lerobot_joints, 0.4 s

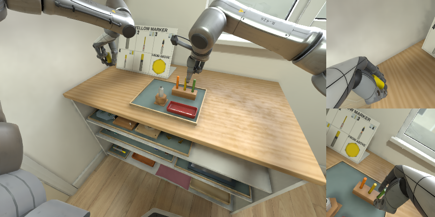R joints 95 37 -62 87 -115 89 -101, 657 29 141, 1 14 -99, 99 -16 -1, 11, tips 15 31 134, 16 70 136, 7 47 79, -11 43 71. L joints 123 62 -126 92 97 -91 129, 678 432 163, 0 0 -100, 2 -100 0, 13, tips 16 -35 134, 26 -64 135, 6 -64 135, -11 -47 60. Torso joints 472. Base. Camera 137 21 417, 72 18 -68, 24 -97 0
{"right_j1.pos": 94.7, "right_j2.pos": 37.0, "right_j3.pos": -61.6, "right_j4.pos": 87.2, "right_j5.pos": -115.1, "right_j6.pos": 89.4, "right_j7.pos": -100.7, "right_grip.pos": 10, "right_thumb_x.pos": 15.4, "right_thumb_y.pos": 31.4, "right_thumb_z.pos": 134.2, "right_index_x.pos": 16.3, "right_index_y.pos": 69.8, "right_index_z.pos": 135.8, "right_middle_x.pos": 6.8, "right_middle_y.pos": 46.7, "right_middle_z.pos": 78.7, "right_ring_x.pos": -10.7, "right_ring_y.pos": 43.4, "right_ring_z.pos": 70.9, "left_j1.pos": 122.8, "left_j2.pos": 62.4, "left_j3.pos": -126.1, "left_j4.pos": 91.6, "left_j5.pos": 97.2, "left_j6.pos": -91.3, "left_j7.pos": 129.4, "left_grip.pos": 12, "left_thumb_x.pos": 16.0, "left_thumb_y.pos": -35.0, "left_thumb_z.pos": 133.7, "left_index_x.pos": 25.8, "left_index_y.pos": -63.7, "left_index_z.pos": 135.5, "left_middle_x.pos": 6.5, "left_middle_y.pos": -64.0, "left_middle_z.pos": 135.0, "left_ring_x.pos": -10.9, "left_ring_y.pos": -46.9, "left_ring_z.pos": 60.4, "t1.pos": 472.4, "forward.pos": 0.0, "left.pos": 0.0, "turn_left.pos": 0.0}

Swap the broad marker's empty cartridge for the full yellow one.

{"right_j1.pos": 98.7, "right_j2.pos": 30.1, "right_j3.pos": -65.3, "right_j4.pos": 73.3, "right_j5.pos": -116.6, "right_j6.pos": 90.4, "right_j7.pos": -109.4, "right_grip.pos": 10, "right_thumb_x.pos": 15.2, "right_thumb_y.pos": 31.8, "right_thumb_z.pos": 134.2, "right_index_x.pos": 16.1, "right_index_y.pos": 68.9, "right_index_z.pos": 135.7, "right_middle_x.pos": 6.8, "right_middle_y.pos": 46.8, "right_middle_z.pos": 80.0, "right_ring_x.pos": -10.7, "right_ring_y.pos": 43.4, "right_ring_z.pos": 70.3, "left_j1.pos": 122.9, "left_j2.pos": 62.4, "left_j3.pos": -126.1, "left_j4.pos": 91.6, "left_j5.pos": 97.2, "left_j6.pos": -91.4, "left_j7.pos": 129.4, "left_grip.pos": 0, "left_thumb_x.pos": 10.0, "left_thumb_y.pos": -51.1, "left_thumb_z.pos": 128.7, "left_index_x.pos": 23.8, "left_index_y.pos": -54.0, "left_index_z.pos": 132.8, "left_middle_x.pos": 6.2, "left_middle_y.pos": -58.0, "left_middle_z.pos": 132.3, "left_ring_x.pos": -10.9, "left_ring_y.pos": -46.9, "left_ring_z.pos": 60.4, "t1.pos": 472.4, "forward.pos": 0.0, "left.pos": 0.0, "turn_left.pos": 0.0}
